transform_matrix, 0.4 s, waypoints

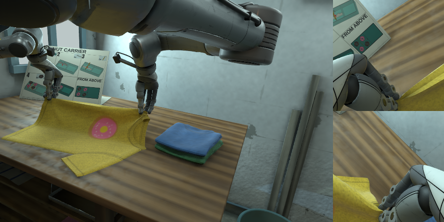R 634 -53 100, -19 -4 -98, 96 20 -20, 0, tips 17 39 135, 25 55 136, 5 54 137, -11 52 132. L 557 312 100, -19 -4 -98, -96 -21 19, 0, tips 17 -43 135, 26 -55 136, 8 -56 136, -11 -51 132. Camera -35 -429 344, 88 37 -30, 41 -91 8
right matrix: -0.204 0.960 -0.192 0.634 0.979 0.200 -0.037 -0.053 0.003 -0.196 -0.981 0.100; gripper: 0.000; thumb: 0.017 0.039 0.135; index: 0.025 0.055 0.136; middle: 0.005 0.054 0.137; ring: -0.011 0.052 0.132
left matrix: 0.209 -0.959 -0.190 0.557 -0.978 -0.205 -0.037 0.312 -0.004 0.193 -0.981 0.100; gripper: 0.000; thumb: 0.017 -0.043 0.135; index: 0.026 -0.055 0.136; middle: 0.008 -0.056 0.136; ring: -0.011 -0.051 0.132

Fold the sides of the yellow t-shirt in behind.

right matrix: -0.204 0.938 -0.280 0.611 0.979 0.195 -0.060 -0.058 -0.002 -0.286 -0.958 0.129; thumb: 0.022 0.081 0.115; index: 0.019 0.034 0.126; middle: 0.005 0.040 0.129
left matrix: 0.209 -0.939 -0.274 0.534 -0.978 -0.203 -0.052 0.307 -0.007 0.279 -0.960 0.129; thumb: 0.023 -0.083 0.115; index: 0.020 -0.033 0.125; middle: 0.006 -0.043 0.129; ring: -0.011 -0.052 0.132
